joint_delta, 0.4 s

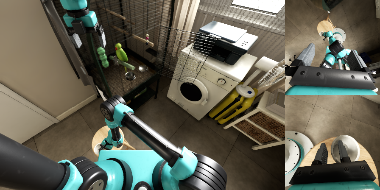R joints -48 102 104 -72 -40 -44, 196 325 497, -55 55 -63, 44 83 34, 32. L joints -25 9 98 -18 83 29, 486 213 1256, 0 0 -100, 0 -100 0, 94. Camera 43 -1 1492, 59 0 -81, -1 -100 0

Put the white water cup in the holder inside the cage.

R499504496502499499468
